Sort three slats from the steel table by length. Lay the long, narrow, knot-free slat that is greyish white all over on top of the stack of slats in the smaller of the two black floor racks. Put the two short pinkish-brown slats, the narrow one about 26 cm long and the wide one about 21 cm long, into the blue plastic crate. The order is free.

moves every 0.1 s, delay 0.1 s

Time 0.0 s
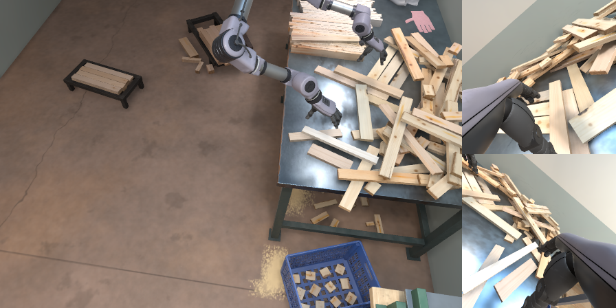C555 R587766478500600500599500483096t515488623i526605624m505606625r484606622l460602603e490680487 L672786591500600500401500517096t515512623i526395624m505394625r484394622l460398603e583716640

hold
L501498508500497500500t500497501i500503501m500504500r500504500l501503501
L504494521500491500500t500493501i499507501m500507500r501507500l501505503
L506491533500486500500t500490501i499510501m500510500r501510500l502507503
L507489539500483500500t500489500i499510500m500511500r501510500l501506503
L507489542500482500500t500490500i499510500m500511500r501511500l501505502
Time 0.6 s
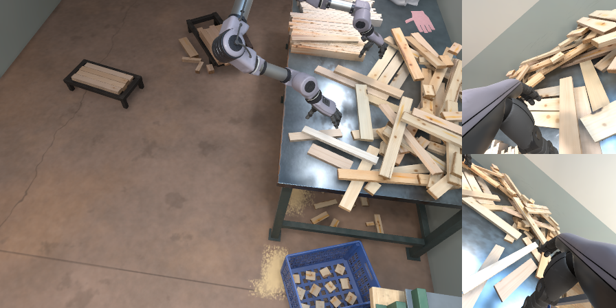C555 R587766478500600500599500483096t515488623i526605624m505606625r484606622l460602603e490680487 L674783601500600500400500502085t515503624i525404626m505403625r485403622l462404606e581718643

L507489542501482500500t500490500i499510500m500511500r501511500l501506502
L508488543501482500500t500494500i500504500m500505500r500505500l502508502
L508488542500482500500t500494500i500503500m500505500r500505500l502508501
L508488542500482500500t500498500i500500499m500501500l501505501
L507488542501482501500t500487500i500506500m500504500
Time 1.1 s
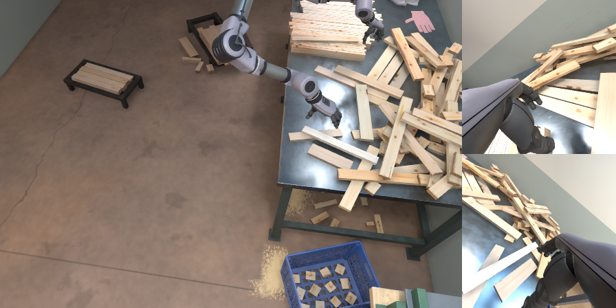C555 R587766478500600500599500483096t515488623i526605624m505606625r484606622l460602603e490680487 L679777624500600499405500468062t515491624i524414626m505415625r486415622l464416609e579721651

L508488542501482500500t500499500i500501500m500502500
L508488542500482500500t500497500i500503500
L507488542500482500500t500505500i500499500
L508488542501482500500
L508488543501482501500
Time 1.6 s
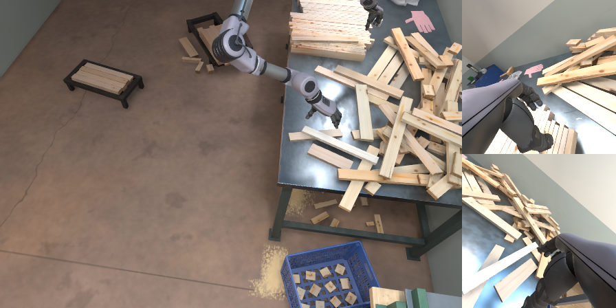C555 R587766478500600500599500483096t515488623i526605624m505606625r484606622l460602603e490680487 L683770646501600499421500438056t515488625i524417625m505417625r486416622l464416610e584721660

L508488542500482501500
L507488541500482500500
L507488542501482500500
L508488542501483500500
L508487543500482500500
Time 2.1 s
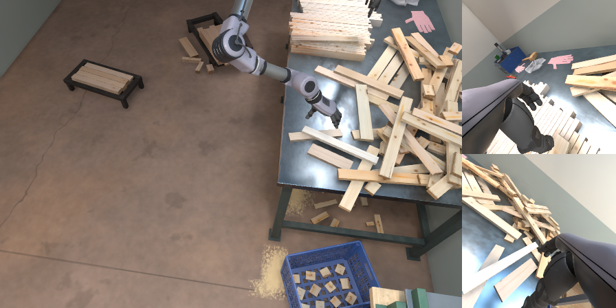C555 R586766478500600500599500483096t515488623i526605624m505606625r484606622l460602603e490680487 L687764669500600500446500416058t515490625i524416626m505417625r486416622l464416610e592716670

L507488542500482500500
L507488542500482500500
L507489539500484501500
L507490534501485501500
L504493524501490500500
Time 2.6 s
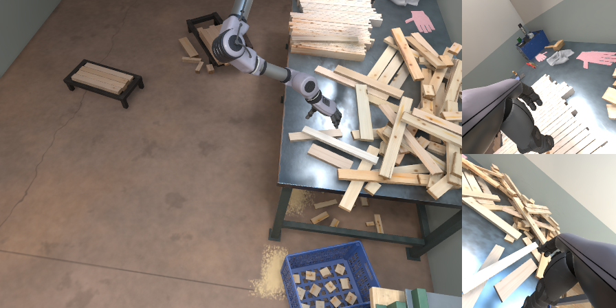C555 R587766478500600500599500483096t515488623i526605624m505606625r484606622l460602603e490680487 L691758691500600500476499403058t515490625i524416626m505417625r486416622l464416610e602706680

L502497510500496500500
L500500502500499500500
hold
hold
B500498499
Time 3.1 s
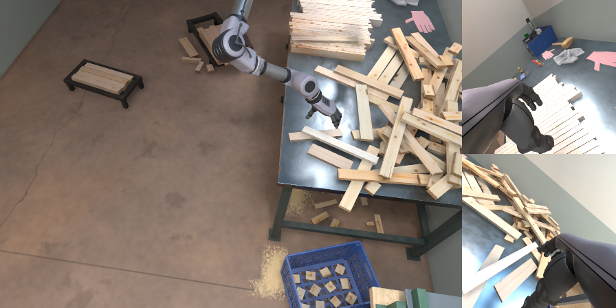C555 R587766478500600500599500483096t515488623i526605624m505606625r484606622l460602603e490680487 L692756695500600500482500402058t515490625i524416626m505417625r486416622l464416610e605702682

B499493498
B497487496
B495480493
B494473490
L499501498 B493467489
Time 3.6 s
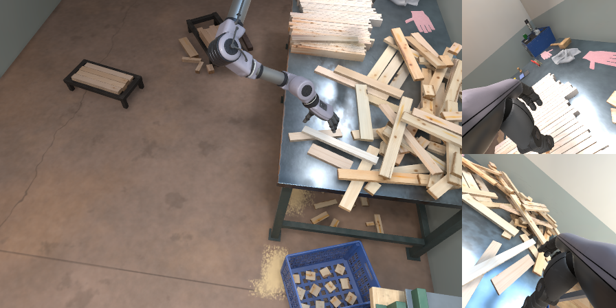C555 R583766473500600500598500482096t515488623i526605624m505606625r484606622l460602603e486680482 L691756689500600500481500402058t515490625i524416626m505417625r486416622l464416610e604702676

B491461487
B490455485
B489450483
B488446481
B486441479
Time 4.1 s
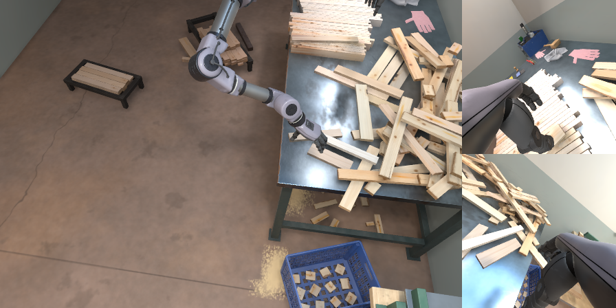C555 R567766449500600500597500477096t515488623i526605624m505606625r484606622l460602603e471680464 L686756659500600500476500403058t515490625i524416626m505417625r486416622l464416610e598702651

B486438478
B485435478
B484431477
B484430476
B484429475
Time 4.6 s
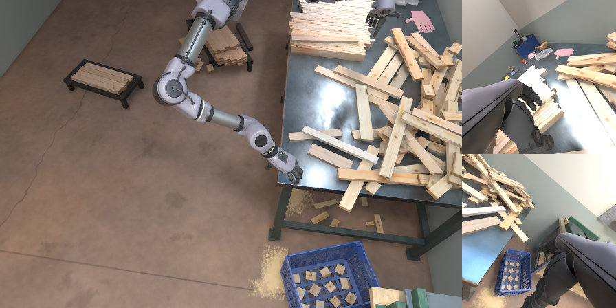C555 R535766410500600500595500468096t515488623i526605624m505606625r484606622l460602603e444680436 L673756608500600500467500406058t515490625i524416626m505417625r486416622l464416610e587702613

B483429476
B483428475
B483428475
B484431476
B485433477
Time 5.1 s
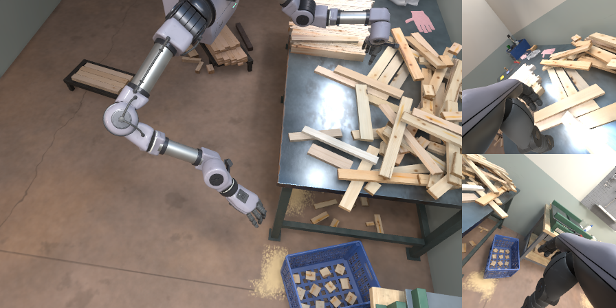C555 R503766376500600500592500460096t515488623i526605624m505606625r484606622l460602603e412680408 L657757562500600500459500409058t515490625i524416626m505417625r486416622l464416610e570702571

B485435478
B486437479
B487442480
B488446481
B488450483
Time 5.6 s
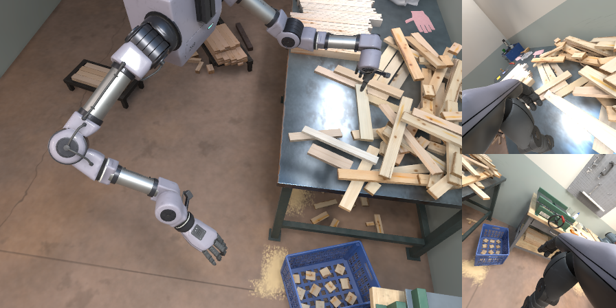C555 R467766344500600500588500452096t515488623i526605624m505606625r484606622l460602603e381680385 L636756516500600500451500413058t515490625i524416626m505417625r486416622l464416610e551702534

B490455485
B491460486
B493467488
B494474491
B496480493
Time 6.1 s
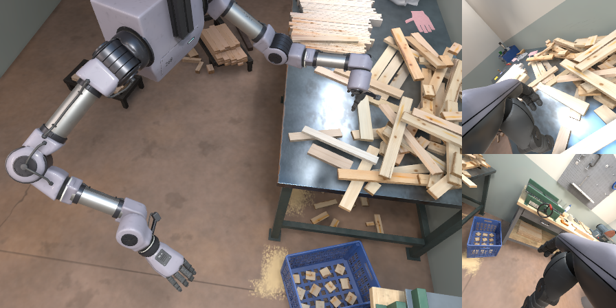C555 R444766327500600500585500448096t515488623i526605624m505606625r484606622l460602603e359680372 L622756489500600500447500415058t515490625i524416626m505417625r486416622l464416610e537702511

B497486495
B499493498
hold
hold
hold
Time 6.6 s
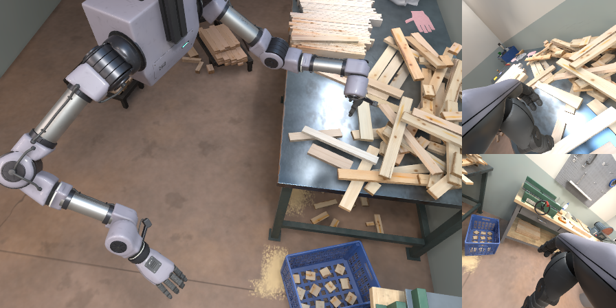C555 R439766323500600500585500447096t515488623i526605624m505606625r484606622l460602603e353680368 L619756483500600500446500416058t515490625i524416626m505417625r486416622l464416610e533702505

hold
hold
R500503500e500503500 L500503500e500503500
R500509500e500509500 L500509500e500509500
R500515500e500514500 L500515500e500515500
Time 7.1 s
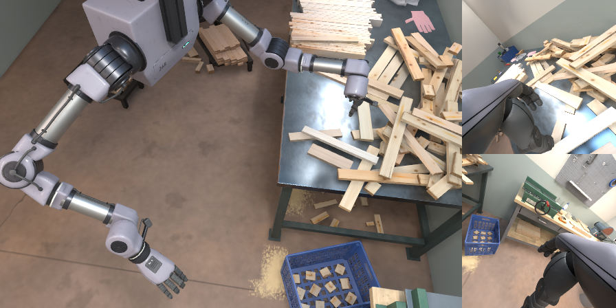C555 R439767323500600500585500447096t515488623i526605624m505606625r484606622l460602603e353680368 L619757484500600500446500416058t515490625i524416626m505417625r486416622l464416610e533702505

R500520500e500520500 L500519500e500519500
R500524500e500527504 L500523500e500521500
R500526500e500533507 L500526500e500521499
R500524500e500528505 L500524500e500520499
R501521500e500522501 L500521500e500520500
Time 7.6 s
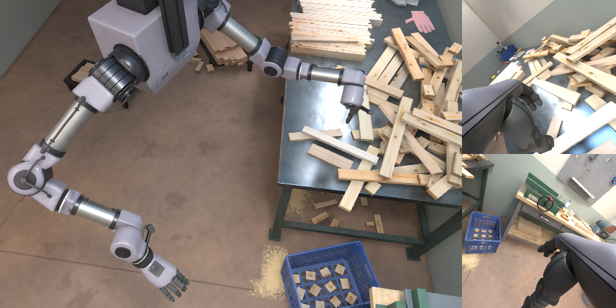C555 R439779323500600500585500447096t515488623i526605624m505606625r484606622l460602603e353693370 L619769484500600500446500416058t515490625i524416626m505417625r486416622l464416610e533712505

R500520500e500521499 L500521500e500522500
R500521500e500522500 L500521500e500522500
R500522500e500522501 L500521500e500521500
R500522500e500523501 L500522500e500522500
R500520500e500519499 L500520500e500521500
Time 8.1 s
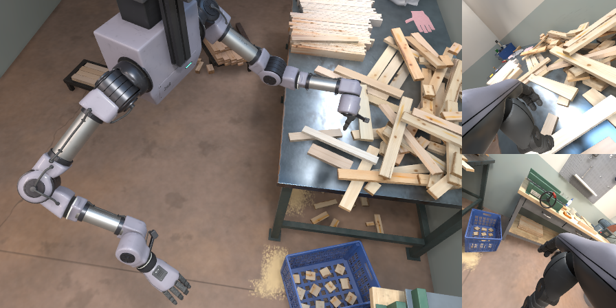C555 R439790323500600500585500447096t515488623i526605624m505606625r484606622l460602603e353705370 L619781484500600500446500416058t515490625i524416626m505417625r486416622l464416610e533723504

R500519500e500519499 L500519500e500520500
R500521500e500521500 L500520500e500521500
R500521500e500520500 L500521501e500521500
R500521500e500521500 L500521500e500521500
R500520500e500521500 L500521499e500521500
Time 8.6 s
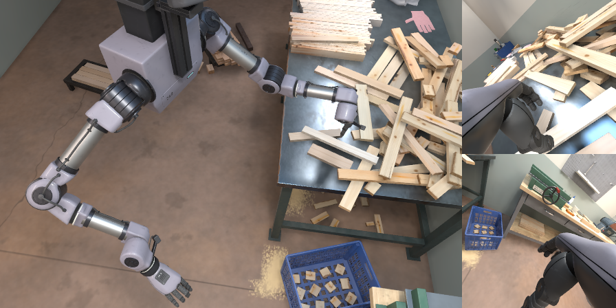C555 R439801323500600500585500447096t515488623i526605624m505606625r484606622l460602603e353716370 L619792484500600500446500416058t515490625i524416626m505417625r486416622l464416610e533735505

R500520500e500519499 L500519500e500521500
R500520500e500520499 L500520500e500521500
R500520500e500518498 L500520500e500521500
R500516500e500509493 L500516500e500521501
R500510500e500503492 L500510500e500516501
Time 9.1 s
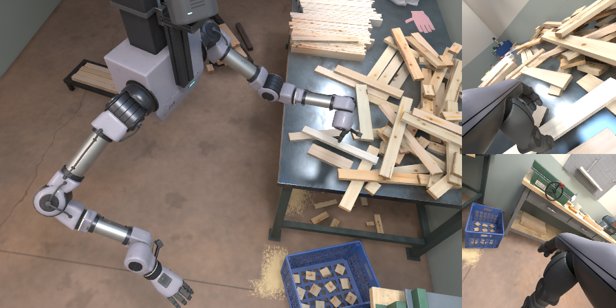C555 R439812323500600500585500447096t515488623i526605624m505606625r484606622l460602603e353727370 L619803484500600500446500416058t515490625i524416626m505417625r486416622l464416610e533746505

hold
hold
hold
hold
hold
L502517502
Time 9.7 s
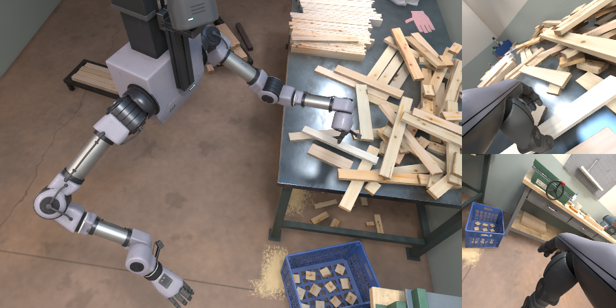C555 R439814323500600500585500447096t515488623i526605624m505606625r484606622l460602603e353728368 L619804484500600500446500416058t515490625i524416626m505417625r486416622l464416610e533750505

L504532505
L502536504
L501532501
L500523500
L500513500
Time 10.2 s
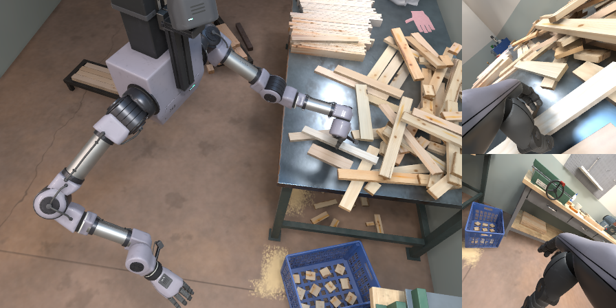C555 R439814323500600500585500447096t515488623i526605624m505606625r484606622l460602603e353728368 L620816485500600500446500416058t515490625i524416626m505417625r486416622l464416610e536745502

hold
L500502500
hold
Lt500498500i500502500m500502500r500502500l500501500
Lt500495500i500505500m500505500r500505500l501504500
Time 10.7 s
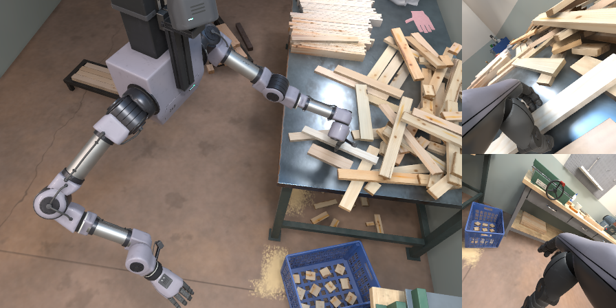C555 R439814323500600500585500447096t515488623i526605624m505606625r484606622l460602603e353728368 L620822485500600500446500416058t515490625i524416626m505417625r486416622l464416610e538743500

Lt500492500i499508500m500508500r501508500l502507500
Lt500490500i499510500m500510500r501510500l502509500
Lt500489500i499511500m500510500r501511500l502510500
Lt500497500i499505500m500505500r500505500l501503500
Lt500501500i500501500m500501500l501503500
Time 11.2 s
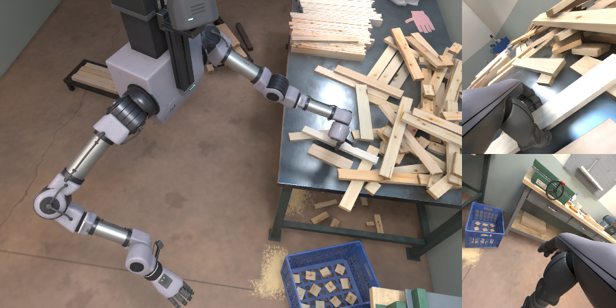C555 R439814323500600500585500447096t515488623i526605624m505606625r484606622l460602603e353728368 L620822485500600500446500416038t515480625i523427626m505428626r487428622l466427610e538743500

Lt501484496i499508498m500504498r500502499l501505500
Lt503467489i499516495m500508497r500504499
Lt504457482i498522493m500511496r500506499
Lt504459483m500512496l500503499
Lt504459483i498524493m500514496l500504499
Lr500507498
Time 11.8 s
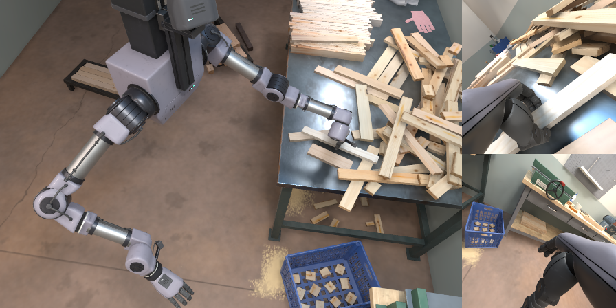C555 R439814323500600500585500447096t515488623i526605624m505606625r484606622l460602603e353728368 L620822485500600500446500416034t515477624i523429625m505429625r487429622l468432610e538743500

Lt503463486i498522493m500513496l499500500
Lt503468489i499519494m500511496r500506499
L500498500t502475492i499515496m500508497r500504499l499499500
L501490500t501479495i499512497m500508498l499499500
L500481500t501481495i499511497m500507498l499499500
L492475499t501480495i499512497r500503499l499499500
L482473497500501500500t502477494l499499500
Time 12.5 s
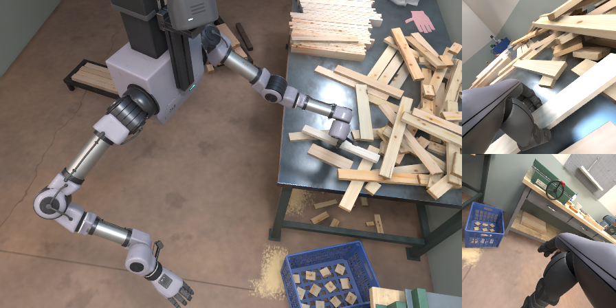C555 R439814323500600500585500447096t515488623i526605624m505606625r484606622l460602603e353728368 L620817485500600500446500416035t515479624i523429625m505429625r487429622l468434609e536746502

L468479495500502500500t502470491i499516496m500509497r500504499l500501500
L458484494500502500500t503465488i499518495m500510497
L449489493500503501500t503463487i498519495m500511497
L447492494500503501500t504464487m500511496
L445494496500502501500r500505499
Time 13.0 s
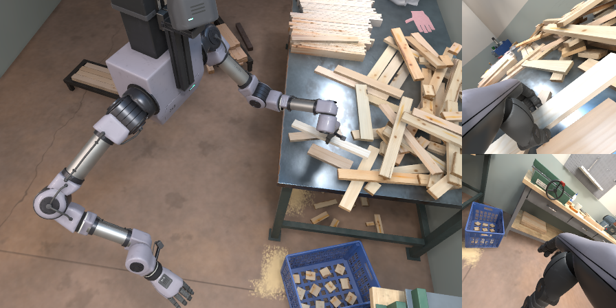C555 R439814323500600500585500447096t515488623i526605624m505606625r484606622l460602603e353728368 L602806483501600500443500418034t515478624i523429625m505429625r487429622l468434609e520764511

L445495497500502501500t503467489i499518495
L444497500500502501500t503470490i499517495m500510497r500504499
L444499502500502501500t502473492i499516496m500509497
L445500506t502475493i499514497m500508498
L447501511501501501500t502476494i499513497r500503499
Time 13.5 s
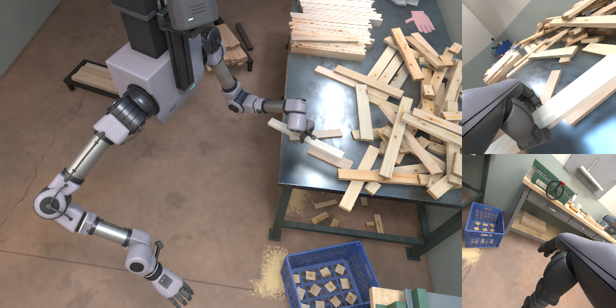C555 R439814323500600500585500447096t515488623i526605624m505606625r484606622l460602603e353728368 L572804482501600499440500420034t515478624i523429625m505429625r487429622l468434609e497777516

L447503517t502477494
L449505522t502478495i499512497m500507498l499499500
L452506526500499500500t502479495
L454507530500498500500t502476493i499513496m500508497
L457509532500497501500t502474492i499514496l500501500
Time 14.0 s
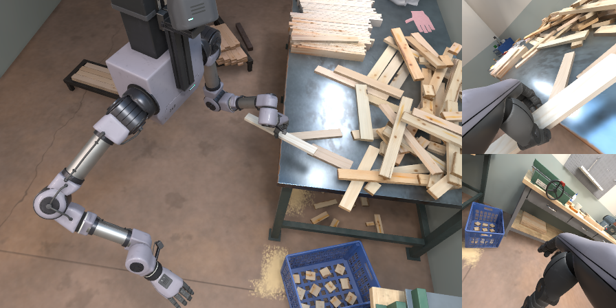C555 R439814323500600500585500447096t515488623i526605624m505606625r484606622l460602603e353728368 L545805492501600500439500421035t515479625i523429626m505429626r487429621l468433609e471782527

L457510534500497501500t502472492i499515496l500501500
L457510533500496501500t503467489i499517495m500510497r500504499
L456511533500496501500t503465488i499518495
L455511531501496500500
L454511529501495500500t503466488
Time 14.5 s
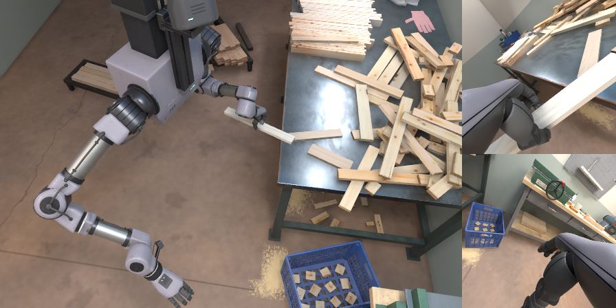C555 R439814323500600500585500447096t515488623i526605624m505606625r484606622l460602603e353728368 L522810510500600499444500417034t515478624i523429625m505429625r487429621l468434609e453776551

L452512527500495501500t503468489
L453512527500495501500t503469490i499517496
L452512526500495501500t503471491i499516496m500509497r500503499
L452512524500495500500t503472492i499515496
L451513524500494500500t503474492i499514496
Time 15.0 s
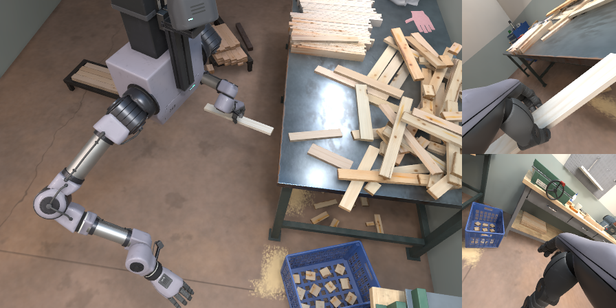C555 R439814323500600500585500447096t515488623i526605624m505606625r484606622l460602603e353728368 L497817525500600500452500412034t515478624i523429626m505429625r487429621l468434609e430760565

L452513523500494500500t502476493m500508497
L457512521500495500500i499513497r500502500
L465509517500496500500t502475493i499514497
L479505510t503472491i499515496m500509497r500503500
L493501504t503471491i499517496m500510497r500504499
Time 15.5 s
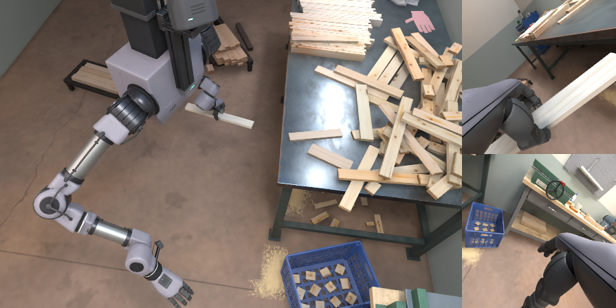C555 R438814323500600500585500447096t515488623i526605624m505606625r484606622l460602603e353728368 L473823537500600500460500408035t515478624i523429626m505429625r487429622l468434609e410740568

hold
Lt503470490i499517495r500504499
hold
Lt503471491 B501499504
B502496511
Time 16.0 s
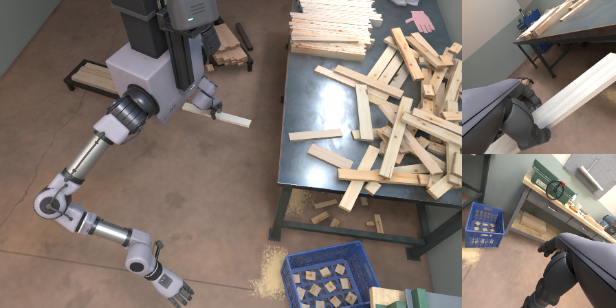C555 R439814323500600500585500447096t515488623i526605624m505606625r484606622l460602603e353728368 L471824538500600500461500408034t515478624i523429625m505429625r487429622l468434609e409738568

B503492519
B504489526
B506486534
Lt502472491i499515496m500509497 B507483540
B509480547
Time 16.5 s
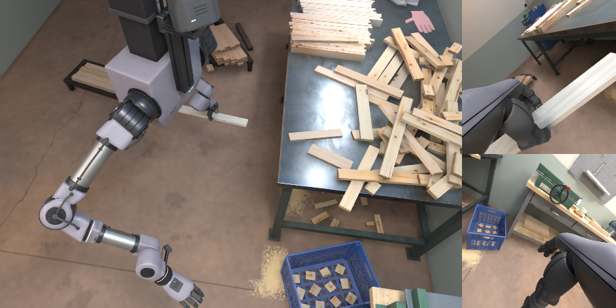C555 R450814320500600500589500454096t515488623i526605624m505606625r484606622l460602603e361728357 L466824537500600500468500405034t515478624i523429625m505429625r487429622l468434609e401738561

B510478554
B511476560
R501500500 B512473566
B513472569
B514470574
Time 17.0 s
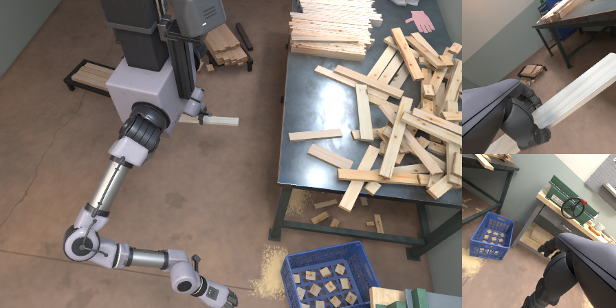C555 R481814314500600500596500473096t515488623i526605624m505606625r484606622l460602603e386728333 L452824530500600500488500401034t515478624i523429625m505429625r487429622l468434609e384738540

L501500499 B514469576
B515467579
B515467581
B516466584
B517466586
